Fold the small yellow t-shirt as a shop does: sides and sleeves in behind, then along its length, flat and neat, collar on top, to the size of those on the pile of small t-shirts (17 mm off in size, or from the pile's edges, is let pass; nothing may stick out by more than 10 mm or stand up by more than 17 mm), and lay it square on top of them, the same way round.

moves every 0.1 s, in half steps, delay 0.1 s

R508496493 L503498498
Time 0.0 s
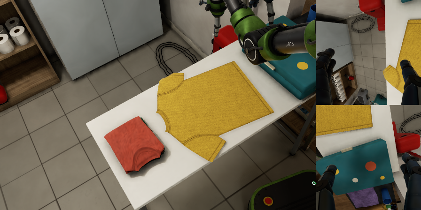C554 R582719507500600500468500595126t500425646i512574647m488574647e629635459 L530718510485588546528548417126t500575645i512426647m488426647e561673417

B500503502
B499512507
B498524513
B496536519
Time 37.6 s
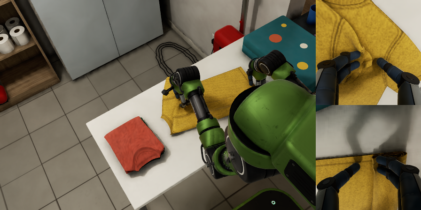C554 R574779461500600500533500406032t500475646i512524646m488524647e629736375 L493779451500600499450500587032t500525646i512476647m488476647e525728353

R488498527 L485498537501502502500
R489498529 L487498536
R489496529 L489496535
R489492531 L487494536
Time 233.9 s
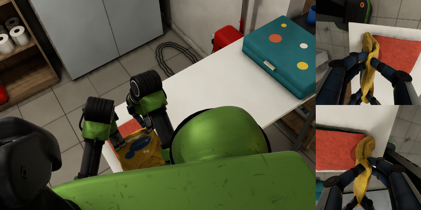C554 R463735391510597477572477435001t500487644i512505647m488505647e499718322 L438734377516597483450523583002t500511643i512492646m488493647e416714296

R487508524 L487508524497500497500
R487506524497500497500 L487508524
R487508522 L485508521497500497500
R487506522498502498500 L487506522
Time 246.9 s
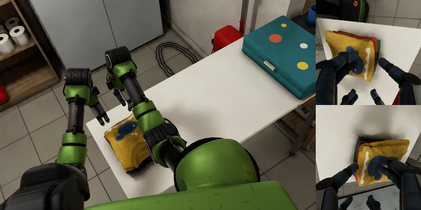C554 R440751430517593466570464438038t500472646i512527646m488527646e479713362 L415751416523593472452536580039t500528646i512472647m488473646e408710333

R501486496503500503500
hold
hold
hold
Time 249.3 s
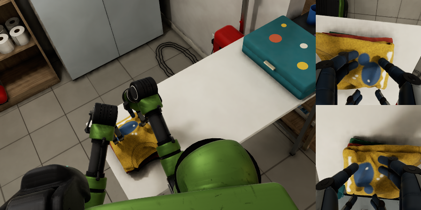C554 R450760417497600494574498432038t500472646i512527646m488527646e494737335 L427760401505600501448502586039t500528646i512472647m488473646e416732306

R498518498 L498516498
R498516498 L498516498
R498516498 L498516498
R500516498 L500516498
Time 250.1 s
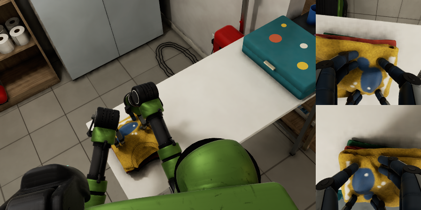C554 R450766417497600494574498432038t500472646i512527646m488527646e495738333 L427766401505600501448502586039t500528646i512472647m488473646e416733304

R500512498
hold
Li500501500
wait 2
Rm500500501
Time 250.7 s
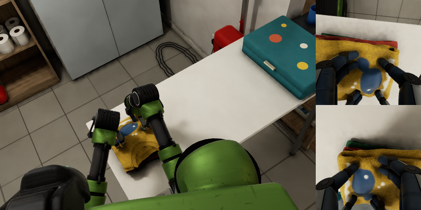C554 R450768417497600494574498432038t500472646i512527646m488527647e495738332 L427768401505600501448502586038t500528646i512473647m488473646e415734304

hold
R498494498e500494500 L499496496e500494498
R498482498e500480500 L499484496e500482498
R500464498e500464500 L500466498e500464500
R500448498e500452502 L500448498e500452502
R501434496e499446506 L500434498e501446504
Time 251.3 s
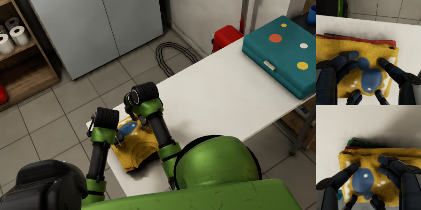C554 R450764418497600494574498432038t500472646i512527646m488527647e495735332 L427764401505600501448502586038t500528646i512473647m488473646e415731303

R499436496e499446506 L500436498e499446504
R498442498m500500499e499446504 L500440498e500446502
R498444498e499446504 L498444498e500446502
R500446498e500446502 L498448498e500446500
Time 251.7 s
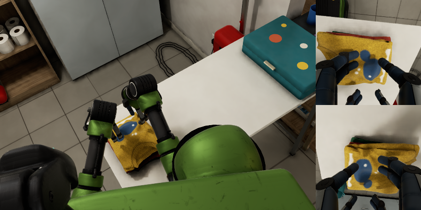C554 R450754417497600494574498432038t500472646i512527646m488527647e495726332 L427754401505600501448502586038t500528646i512473647m488473646e416722304

R500448498e500446502 L498448498e500446500
R500448498e500446502 L500448498e500446500
R498446498e500446502 L500446498e500446502
R498452498e500446502 L500452498e500448500
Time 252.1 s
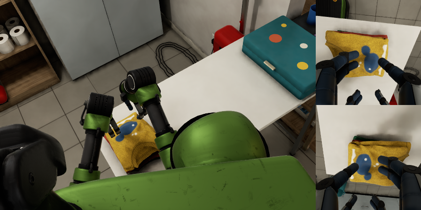C554 R450745417497600494574498432038t500472646i512527646m488527646e495717332 L427745401505600501448502586038t500528646i512473647m488473646e416713304

R498464498e500454500 L498464498e498454498
hold
hold
hold
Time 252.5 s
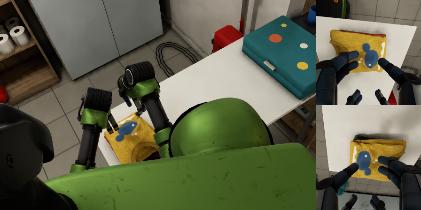C554 R450740417497600494574498432038t500472646i512527646m488527646e495709332 L427739401505600501448502586038t500528646i512473647m488473646e415705303

hold
R512504490t500494500i500506500m500506500 L501504494
R524510485t500488500i500512500m500512500 L504514491
R531516478502500498500 L505520487
R531516478 L505522487
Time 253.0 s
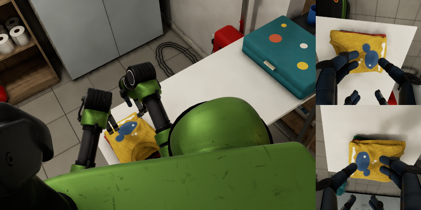C554 R451741416497600494574498432048t500467646i512532647m488532646e496710331 L427741400505600501448502586038t500528646i512473647m488473646e415706303

R531518478 L503522486
R531518478502502498500 L503522486
R529518480 L503522488
R529518480 L503520488
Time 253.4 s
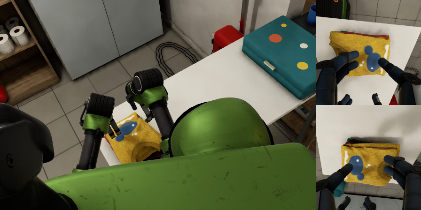C554 R457744413498600495573499432061t500460646i512539646m488539646e499712325 L428745398505600501448502586038t500528646i512473647m488473646e415707300

R528518482502500498500 L503520488
R527516481 L504520489
R525516481 L504520489
R522516482500500498500 L502520490
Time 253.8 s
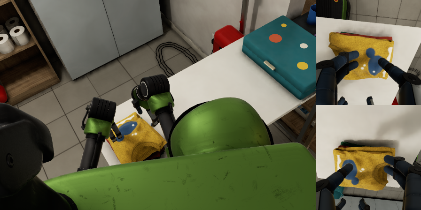C554 R462747410498600497573499432061t500460646i512539646m488539646e502714321 L428748397505600501448502586038t500528646i512473647m488473646e415708299

R522516484 L502520490
R519516486503500497500 L502520492
R519516486 L502518492
R517516487 L502518492
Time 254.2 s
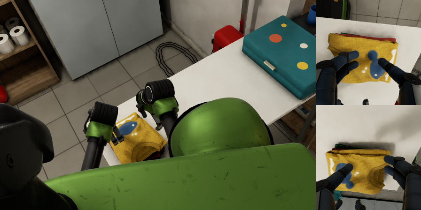C554 R466750408499600497573499432061t500460646i512539646m488539646e503715317 L429752396505600501448502586038t500528646i512473647m488473646e415709297

R515514489502502498500 L502518492
R512514490 L499518494
R510514490 L499518496
R508514493502500498500 L498518498
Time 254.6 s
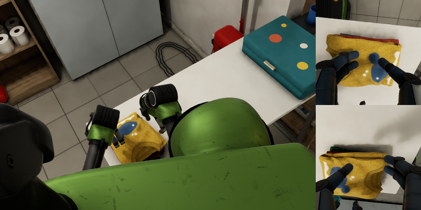C554 R468753406500600498573499431061t500460646i512539646m488539646e504715314 L429755395505600500448502586038t500528646i512473647m488473646e415709296

R505514495 L498518498
R503512495 L498518498
R501512496 L500516498
R501512496 L500516498
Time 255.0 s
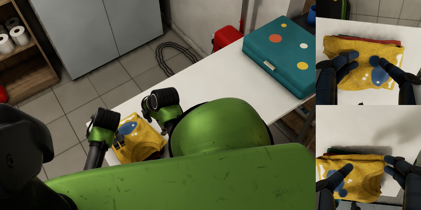C554 R470756405501600499573499431061t500460646i512539646m488539646e505716312 L429759395505600500448502586038t500528646i512473647m488473646e415709295

R500512498 L500516498
R500512498 L498516498
R498512498 L498514498
R498510498 L498514498
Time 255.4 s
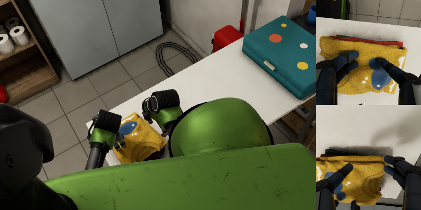C554 R470758405501600499573499431061t500460646i512539646m488539646e505716311 L429762395505600500448502586038t500528646i512473647m488473646e415709295

R498510498 L501516496
R498510498 L501516496
R500510498 L500514498
R500510498 L498512498
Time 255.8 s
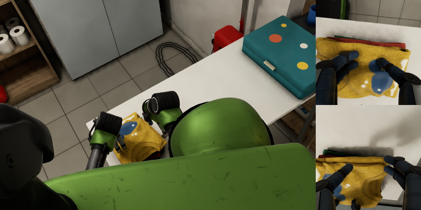C554 R470760405501600499573499431061t500460646i512539646m488539646e505716311 L429765395505600500448502586038t500528646i512473647m488473646e415709295

R500508498 L498514498
R498508498 L498514498
hold
hold
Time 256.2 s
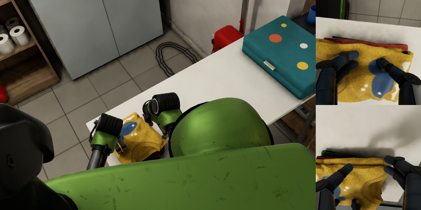C554 R470762405501600499573499431061t500460646i512539646m488539646e505716311 L429767395505600501448502586038t500528646i512473647m488473646e415709295

hold
hold
R500502498 Li500499500
R500506498 L498502498
R500512498
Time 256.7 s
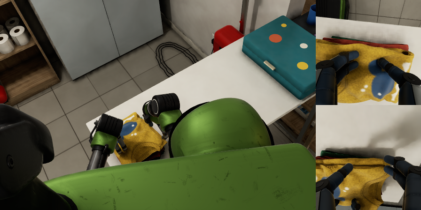C554 R470763405501600499573499431061t500460646i512539646m488539646e505716311 L429768395505600501448502586038t500528646i512473647m488473646e415709295

R500516500
R500518500 L498502498
R498518500
R498518498500502500500 Lt500501500
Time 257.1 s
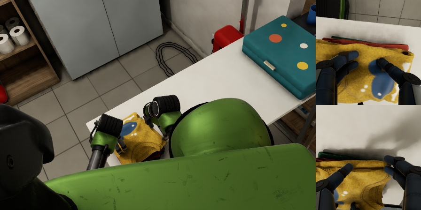C554 R470766405501600499573499431061t500460646i512539646m488539646e505716311 L429768395505600501448502586038t500528645i512473646m488473646e415709295

R498516498 Lm500500501
R500514498
R500512498
R498508498502502498500
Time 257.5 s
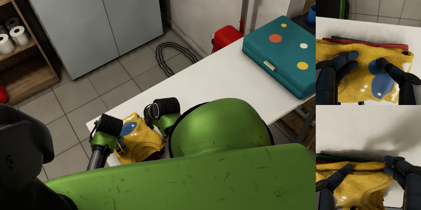C554 R470769405501600499572499431061t500460646i512539646m488539646e505716311 L429768395505600501448502586038t500528645i512473646m488473647e415709295

R495504495
R493500494500504500500
R491498494500506500500 Li500501500
R491498492500506500500
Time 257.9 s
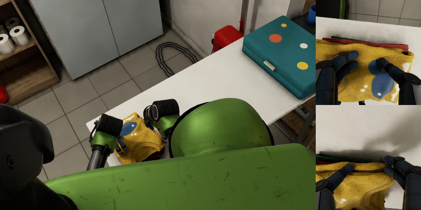C554 R469770405501600499571499429061t500460646i512539646m488539646e505716310 L429768395505600501448502586038t500528645i512473646m488473647e415709295

R490500492500506500500 Lm500500499
R491500492500506500500
R491500492500506500500m500500501
R495500495
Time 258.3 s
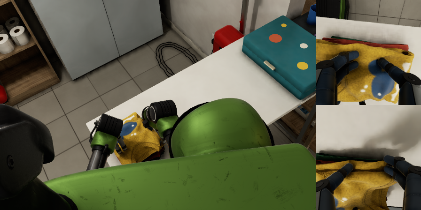C554 R468769404501600499568499427062t500460646i512539646m488539646e505716309 L429768395505600501448502586038t500528645i512473646m488473646e415709295

hold
Li500500501
Rt500499500 Lt500502501m500500501
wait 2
Lt500501500
Li500499499
R498500498
R497500497
R495500495
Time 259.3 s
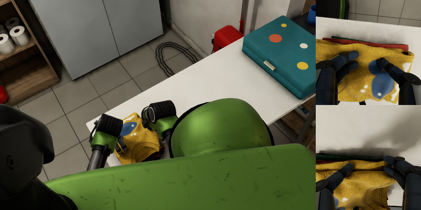C554 R467769404501600499567498426062t500460646i512539646m488539647e505716309 L429768395505600501448502586038t500528646i512473646m488473647e415709295

R491500492500502500500
R490500492t500499499m500500499
R490500492500504500500
R490500492
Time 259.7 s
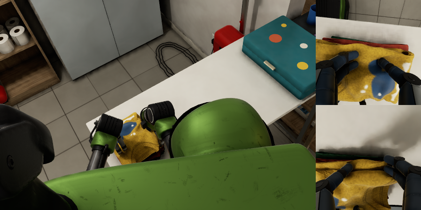C554 R466769403502600499567498426062t500460645i512539646m488539646e505716309 L429768395505600501448502586039t500528646i512473646m488473647e415709295

R490500492
R488500491502502500500 Li500500501
R488500491t500500501m500500501
R488500491500504500500
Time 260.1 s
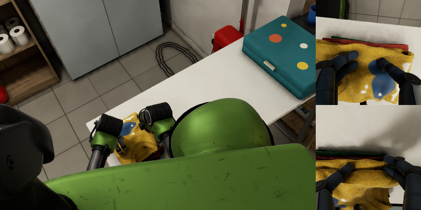C554 R464770402501600499566499424062t500459645i512539646m488539646e505716308 L429768395505600501448502586039t500528646i512473647m488473647e415709295

R490498492 Lt500501500
R490500492 Lm500500499
R490500492500502500500 Lt500501500
R490500492 Lt500501500
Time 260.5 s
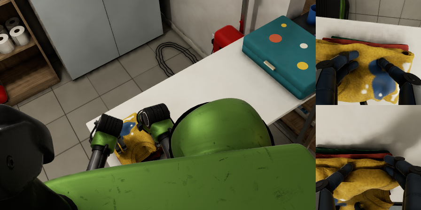C554 R463770401502600499564498423062t500460645i512539646m488539647e505716308 L429768395505600501448502586038t500528645i512473647m488473646e415709295

R491500494 Lt500501500
R493500494 Lt500501500
Lt500500501m500500501
R498500498500502500500 Lt500500501i500500499
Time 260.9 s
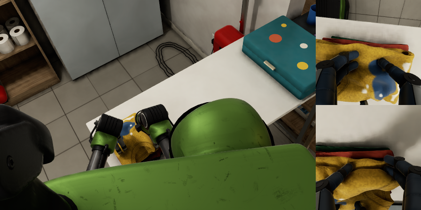C554 R461770400501600499564498423062t500460645i512539646m488539647e505716307 L429768395505600501448502586038t500528645i512473647m488473646e415709295

hold
Rm500501500
Lt500500499
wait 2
Lt500501500m500501500
R498498498
Li500500501
R498496498
R498496498
